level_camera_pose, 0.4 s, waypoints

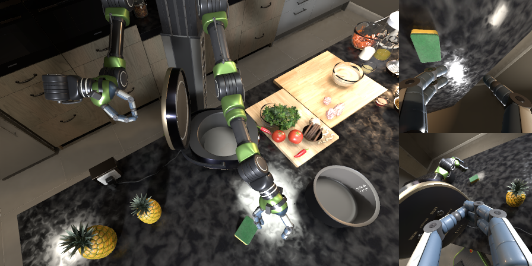R -253 543 403, 71 59 -38, -66 38 -65, 0, tips 0 -3 144, 12 5 146, -12 5 146. L 207 795 82, 7 81 -58, 78 -41 -48, 66, tips 0 42 146, 12 -42 147, -12 -41 147. Camera 967, -5 86 52, 100 6 0
R437636351571559462434538435000t500500500i500500500m500500500 L552699271507581442578459452066t500500500i500500500m500500500

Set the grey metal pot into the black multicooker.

Rt500501500i500500499m500500499 L575683273512551415548422460062t500498500i500503500m500503500
